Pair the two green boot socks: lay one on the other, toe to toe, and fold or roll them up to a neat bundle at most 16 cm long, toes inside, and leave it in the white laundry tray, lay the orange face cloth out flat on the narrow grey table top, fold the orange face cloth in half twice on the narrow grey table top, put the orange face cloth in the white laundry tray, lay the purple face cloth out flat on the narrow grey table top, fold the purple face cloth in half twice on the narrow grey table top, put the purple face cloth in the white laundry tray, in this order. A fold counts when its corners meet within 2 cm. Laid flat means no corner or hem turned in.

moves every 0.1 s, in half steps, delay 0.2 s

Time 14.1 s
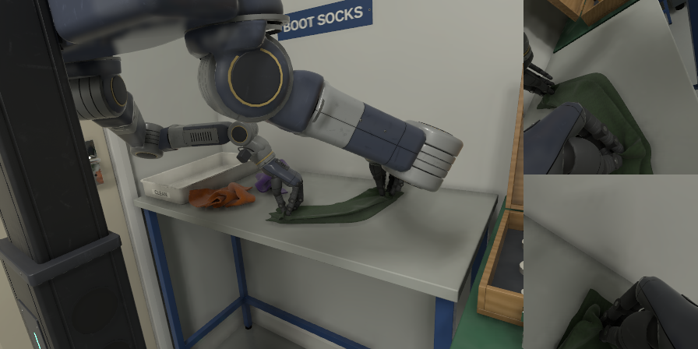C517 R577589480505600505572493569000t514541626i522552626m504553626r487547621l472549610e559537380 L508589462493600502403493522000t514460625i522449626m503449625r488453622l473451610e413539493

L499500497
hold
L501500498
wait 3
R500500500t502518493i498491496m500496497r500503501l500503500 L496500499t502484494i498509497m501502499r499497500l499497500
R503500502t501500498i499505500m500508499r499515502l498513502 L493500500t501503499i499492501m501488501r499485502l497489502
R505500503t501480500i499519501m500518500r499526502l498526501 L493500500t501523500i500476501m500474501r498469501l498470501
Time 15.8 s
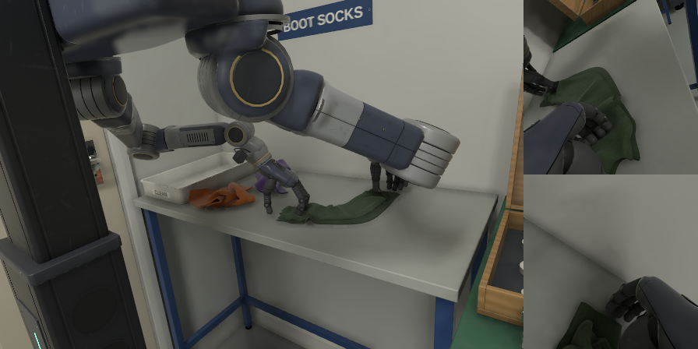C517 R579590482505600505572493569058t515507623i521579625m504579625r487580621l473582609e559536382 L505589463493600502403493522067t515491624i520408622m504410624r488415621l472413609e410539493

R505494503t500504500 L491496499m500503501
R503472502t500505500 L491484499i501505501m500503501
R504446501t500505501 L493470500m500503501
R515434488500492500500t500504501e519468489 L494462501i500501500m500503500
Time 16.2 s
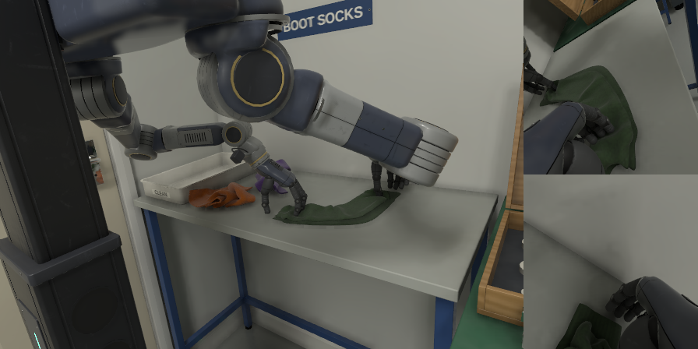C517 R580589483505600505572493569056t515508623i521580625m504579625r487580621l472582609e559536383 L504589463493600502403493521063t515491624i521414625m504411625r488415621l472413609e408539493

R526436474498484499500t500503501 L497462498i500499499
R532456461497474501500 L499472497e505482510
R535476454496466502500 L502484497i500499500
R540486450498464503500 L504490498
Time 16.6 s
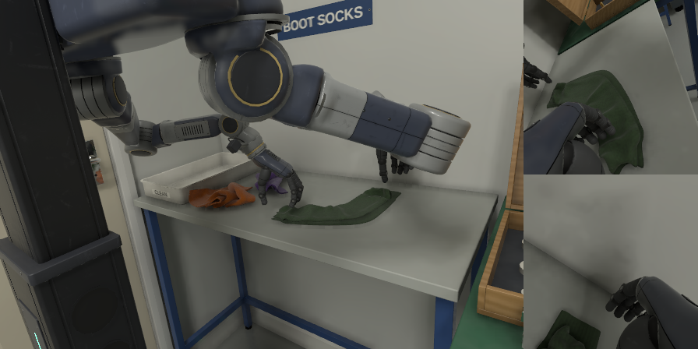C517 R583576481505600505568493573051t515513624i521580625m504579625r487580621l472582609e563530380 L503582464493600502403493521060t515491624i521417626m504415625r488415621l472413609e408536495

R541490448499462502500 L504492498
R542490444497462501500 L504492498
R542490444496462502500 L502492497
R540490445496462502500e505488477 L502490497
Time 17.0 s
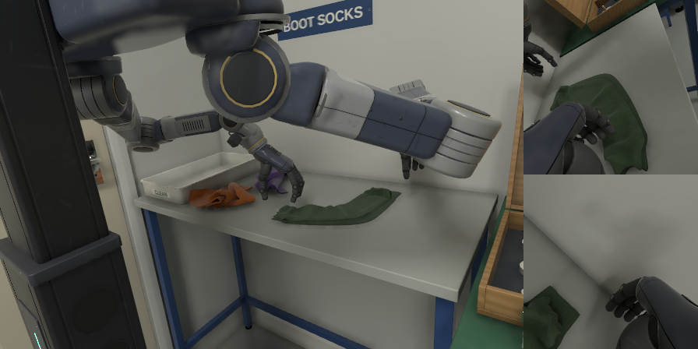C517 R592573471502600504546496589050t515514625i521580625m504579625r487580621l472582609e566529368 L504579463493600502403493521061t515491625i521416626m504415625r488415621l472413609e409534496

R539490447497464501500 L504490498
R535490454497468501500 L503492499
R526494464497474501500 L501494498
R513496480498486499500
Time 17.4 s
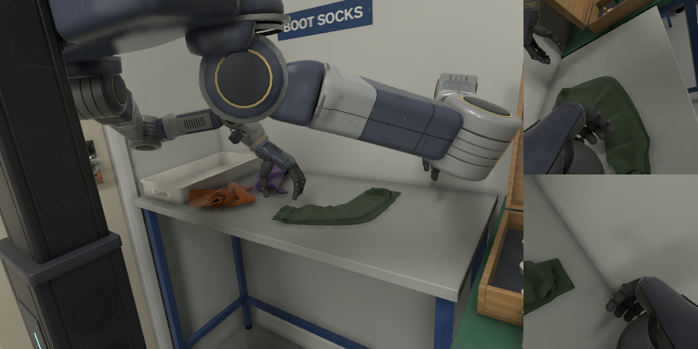C517 R602571459500600501519499598050t515514625i521580625m504579625r487580621l472582609e567527361 L505577463493600502403493521061t515491625i521416626m504415625r488415621l472413609e411533496

R502496494500496500500
hold
hold
hold
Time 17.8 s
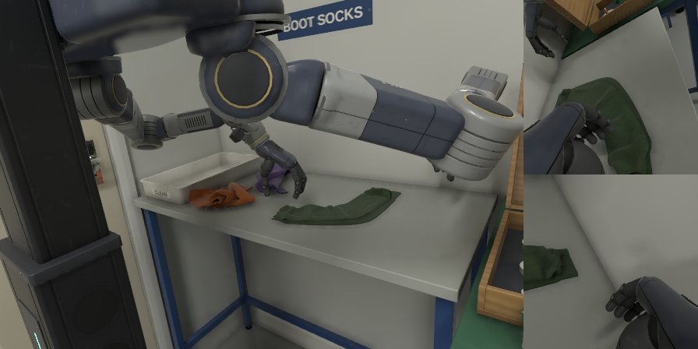C517 R606570454500600501507499600050t515514625i521580625m504579625r487580621l472582609e567526361 L505577463493600502403493521061t515491625i521416626m504415625r488415621l472413609e411533496

hold
R498500499
R499500497
R499500497
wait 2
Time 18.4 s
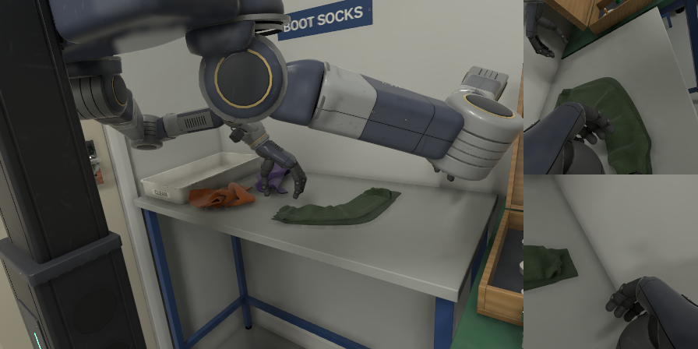C517 R606570454500600501507500600050t515514625i521580625m504579625r487580621l472582609e567526361 L505577463493600502403493521061t515491625i521416626m504415625r488415621l472413609e411533496

L516518498499504494500t500498500i500502500m500503500r500502500l500502500
L529536495497508491500t500495500m500501500
L528542494497508491500t500498500m500502500
L519542496498506492500t500495500i500503500m500502500
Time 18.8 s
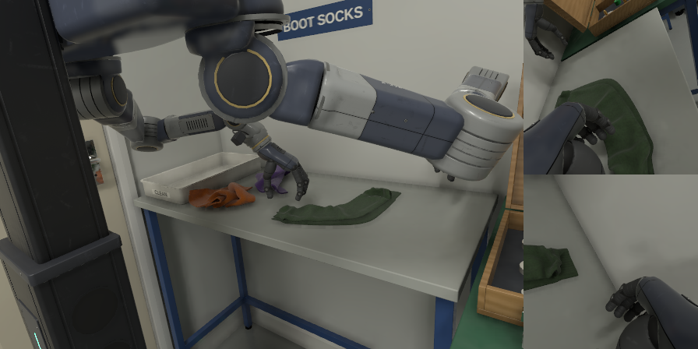C517 R606570454500600501507499600050t515514625i521580625m504579625r487580621l472582609e567526361 L508580462495600501403495524059t515490625i521417626m504417625r488416621l472414609e412534496

L508540498t500501500i499500500m500501500
L501536498t500501500i500499500e502510494
L498522499i500499500e501504498
hold
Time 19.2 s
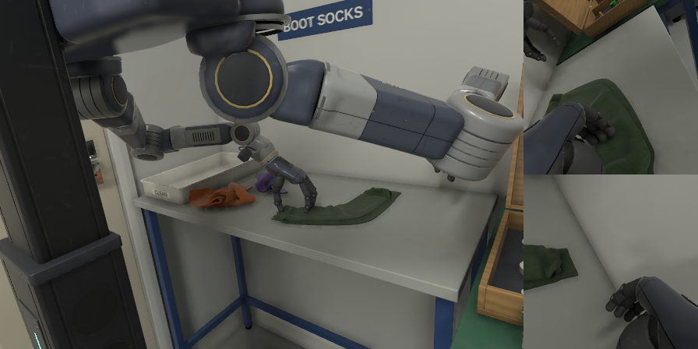C517 R606570454500600501507500600050t515514625i521580625m504579625r487580621l472582609e567526361 L512589462500600500404500527054t515487625i521419626m504418625r488417621l472415609e413540493

L497504501500502500500
Lt500501500i500499500m499499501
hold
Lt500496500i500504500m500503501r500504500l500503500
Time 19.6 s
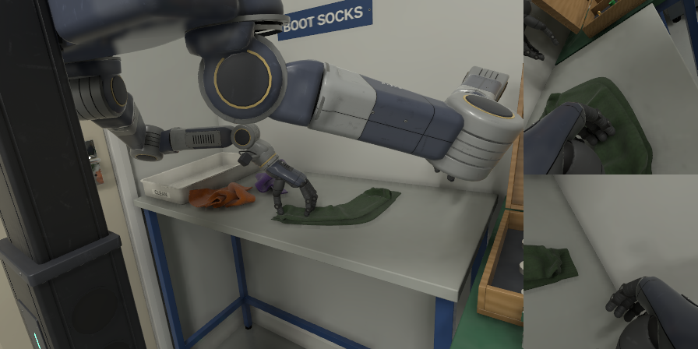C517 R606570453500600501507499600050t515514625i521580625m504579625r487580621l472582609e567527361 L512590462501600500404501528055t515488625i521419625m504418625r488417621l472415609e413540493

L498504499t500495500i500505500m500505500r500505500l500504500
L501504498i500505500m500505500r500505500l500504500
L502504497t500496500i500505500m500505500r500505500l500504500
L502504497t500496500i500505500m500505500r500505500l500504500
L501504498t500496500i500505500m500505500r500505500l500504500
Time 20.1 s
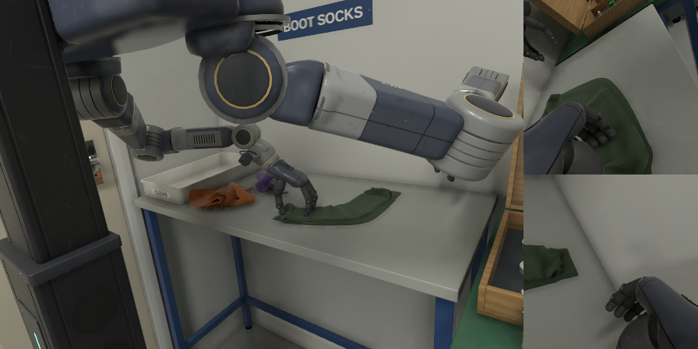C517 R606570454500600501507499600050t515514625i521580625m504579625r487580621l472582609e567527361 L513590462501600500404501528047t515485625i521423625m504423625r488422621l472420609e413540493

L501504498t500495500i500505500m500505500r500505500l500504500
L501504498t500495500i500505500m500505500r500505500l500504500
L503504499t500495500i500505500m500505500r500505500l500504500
L503504499t500495500i500505500m500504500r500505500l500505500
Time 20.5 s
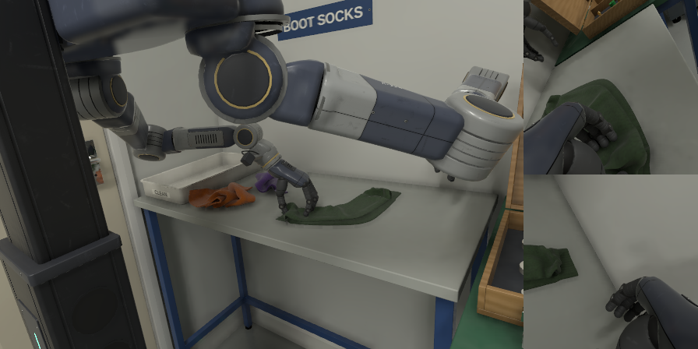C517 R606570453500600501507499600050t515514625i521580625m504579625r487580621l472582609e567527361 L514590461501600500404501528037t515481625i521429625m504429625r488429621l472425609e414540493

L501504498t500495500i500505500m500504500r500505500l501505500
L501504498t500494500i500505500m500504501r500505500l501505500
L503504499t500494500i500506500m500504501r500505500l500505500
L503504499t500494500i500506500m500505500r500505500l500505500
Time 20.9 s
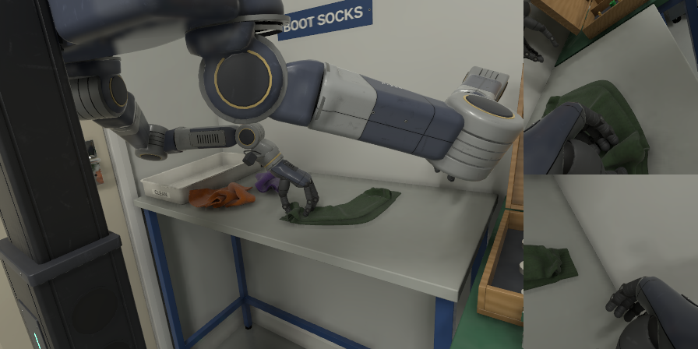C517 R606570453500600501507499600050t515514625i521580625m504579625r487580621l472582609e567527361 L515590461500600500404500528027t515476625i521434626m504434625r488435621l472431610e416540493

L501504498t500494500i500506500m500505500r500505500l500506500
L501504498t500494500i500506500m500505500r500505500l500506500
L502504497t500493499i500507499m500505500r500505500l500506500
L502504497t500493499i500507499m500505500r500505500l500506500
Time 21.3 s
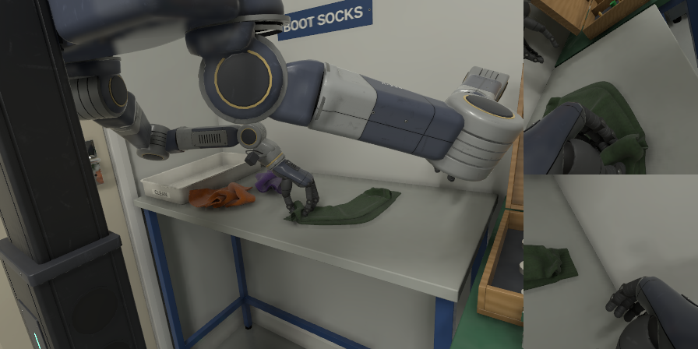C517 R606570453500600501507499600050t515514625i521580625m504579625r487580621l472582609e567527361 L517590461500600500404501528014t515470625i521441626m504441625r488441622l472438610e417540493

L501504498t501493500i500506500m500505500r500505500l500506500
L500504500t501493500i500506500m500505500r500505500l500506500
Lt501498499i500507498m500505500r500505500l500506500
Lm500506499r500505500
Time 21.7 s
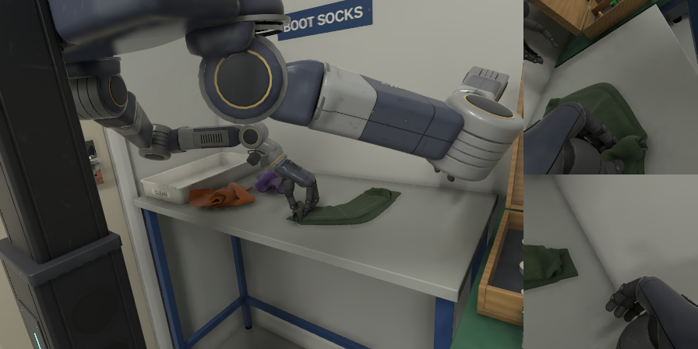C517 R606570453500600501507499600050t515514625i521580625m504579625r487580621l472582609e567527361 L518590460500600500404500528006t514467626i521447626m504446626r488448622l472446610e418540492

L498502499t501491498i500503499m500501499
L502490497t501483496i499506498m500502498
L508474495t502475493i499509497m500503498
L513462494t503473490i498513494m501506497
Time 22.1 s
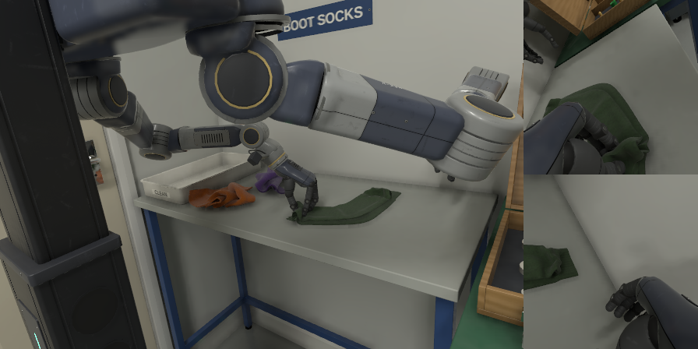C517 R606570454500600501507499600050t515514625i521580625m504579625r487580621l472582609e567527361 L518590460500600500404500528004t515468626i521449626m504449626r488453622l472451610e419540493

L516458494m501506497
L514460493
L512468496
L505482496
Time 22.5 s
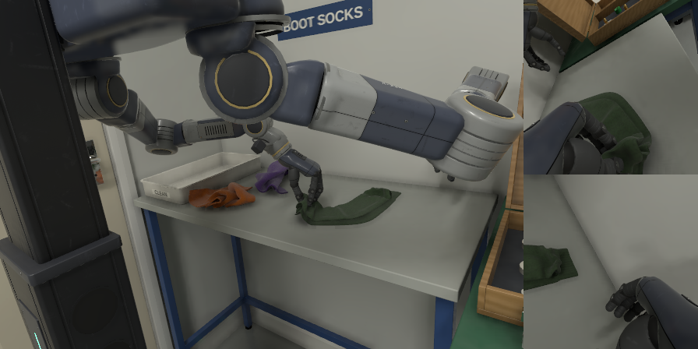C517 R606570454500600501507500600050t515514625i521580625m504579625r487580621l472582609e567527361 L521582459500600500404500528002t514464625i519447626m504448626r488453622l472451610e423537494

hold
hold
L497500501
L500498500500498500500e505490503
L516490498500488507500
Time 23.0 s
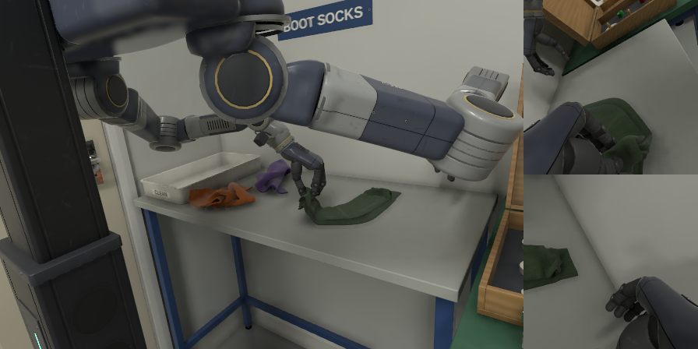C517 R606570454500600501507499600050t515514625i521580625m504579625r487580621l472582609e567527361 L523579459500600500404500528002t514464625i519447626m504447626r488453622l472451610e426535495

L533480497500476512500
L552474498499466516500
L563476498499458521500
L564488497499456523500
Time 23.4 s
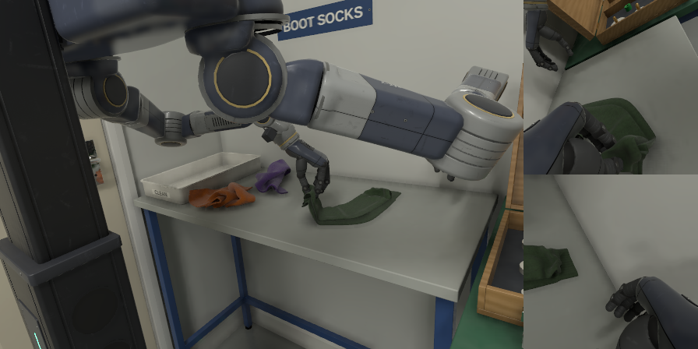C517 R606570454500600501507500600050t515514625i521580625m504579625r487580621l472582609e567526361 L527577459495600499402495519002t514464625i519447626m504447626r488453622l472451610e432532495

L560502496500456522500
L557512497500456522500
L552520498500460519500e578476450
L540530497500470514500
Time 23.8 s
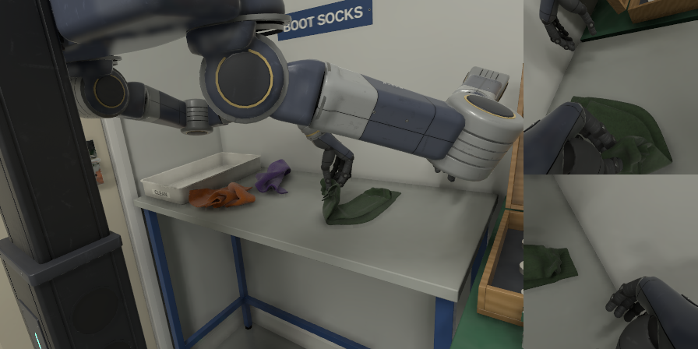C517 R606570453500600501507500600050t515514625i521580625m504579625r487580621l472582609e567526361 L540574458479598494403478487002t513464625i519447626m504447626r488453622l472451610e453525489

L527538499502480508500
L514544500499488504500
L506542502501494503500
L502526501
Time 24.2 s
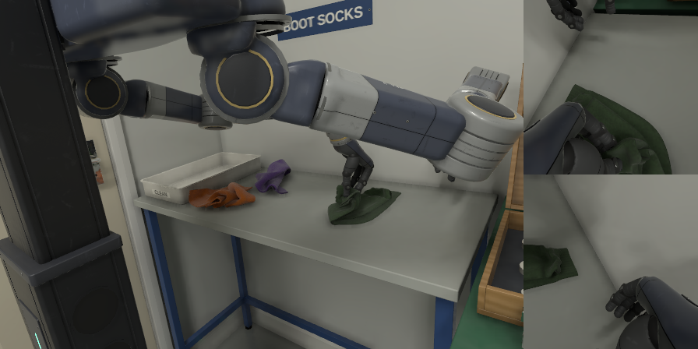C517 R606570453500600501507499600050t515514625i521580625m504579625r487580621l472582609e567526361 L550581457469594487413467464002t513464625i519447626m504447626r488453622l472451610e467522479

L498508499
hold
hold
hold
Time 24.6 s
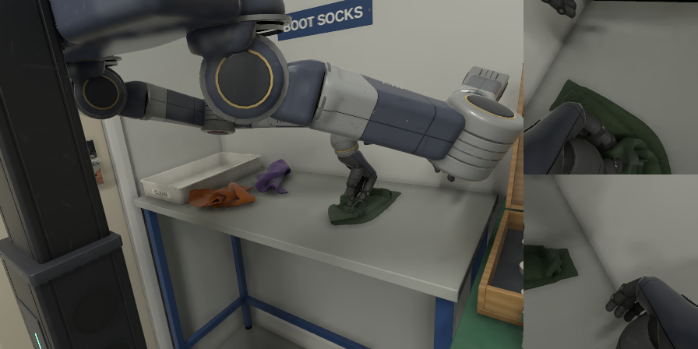C517 R606570454500600501507499600050t515514625i521580625m504579625r487580621l472582609e567526361 L551587457468594486414465462002t513464625i519447626m504447626r488453622l472451610e468525476

hold
Rt500499500i500501500m500501500l500501500 L500498500t504479492i501511496m500504497r499497500l500498500
L502498501t503494497i502497500m500493499r499489501l498490501
L503498502t502512499i501483501m500481500r499478502l498478501
L503500502t502519500i500481500m500479500r500479500l501475500
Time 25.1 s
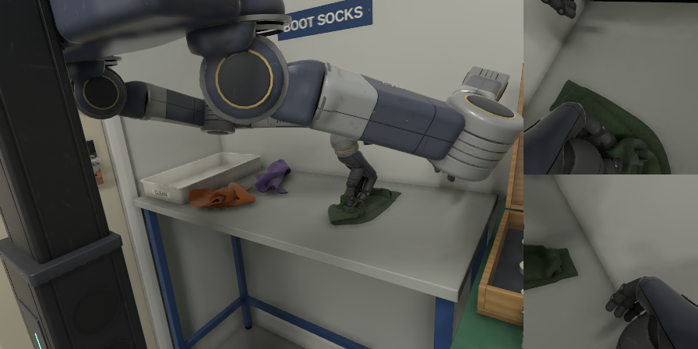C517 R606570454500600501507499600051t515514625i521580625m504579625r487580621l472582609e567526361 L551587457468594487414466462002t513464625i520447626m504447626r487452622l472450610e468525476

L502500501t501521501i500481499r501487499l502483499
L502498501t500511500i500490499r501491498
L503496502t500503500r501494499l501497499
L502498504
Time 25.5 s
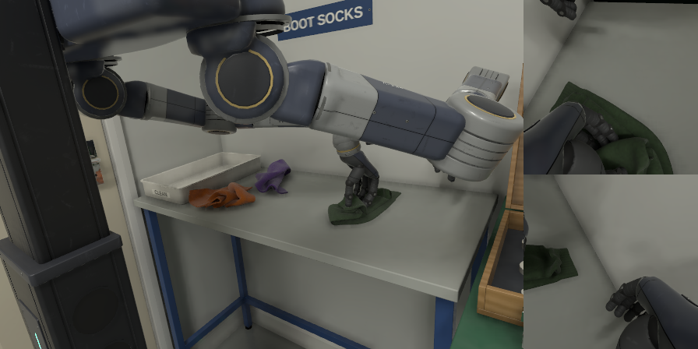C517 R606570453500600501507499600052t515514625i521580625m504580625r487580621l472582609e567526361 L553587458468594486414466462038t515480625i521428626m504425626r487429622l472425610e469524475

L501498503r500498500
L502498501l500499500
L503498502
L503496502499500497500
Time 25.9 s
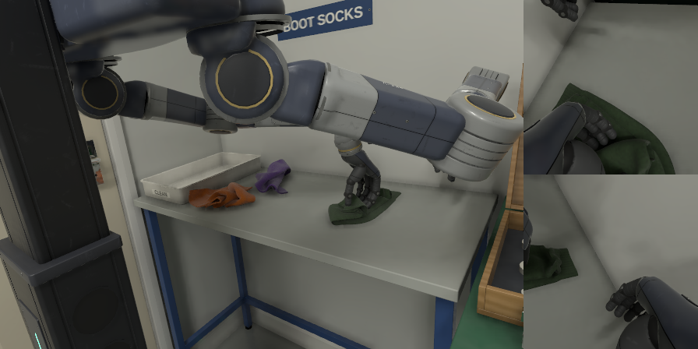C517 R606570453500600501507499600052t515514625i521580625m504580625r487580621l472582609e567526361 L554587458468594486414466462044t515483625i521424626m504424626r488423622l473422609e470524474

L502478501504502486500
L499460502509506475500
R493498503498500499500 L491444506514510464500e451494554
R487498508 L482436512516514458500e436494561
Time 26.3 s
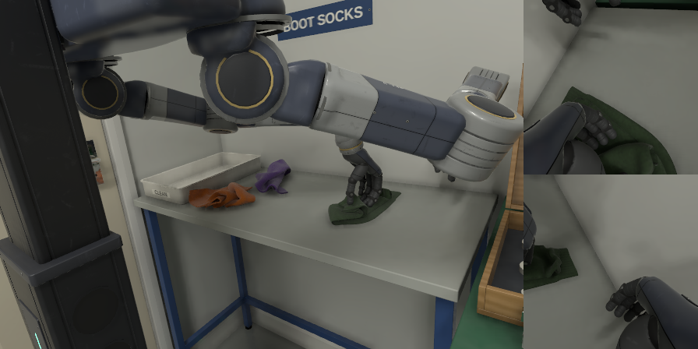C517 R606570453500600501507499600052t515514625i521580625m504580625r487580621l472582609e567526361 L555585459472595488412470462044t515483625i521424626m504423626r488423622l473421609e469524475

R478498519500508500500 L460440524511528469500e426494562
R469502530500516500500 L438452536504540486500
R460506539500520500500 L422462547501546496500
R452506548500524500500e501496520 L414470551498550499500
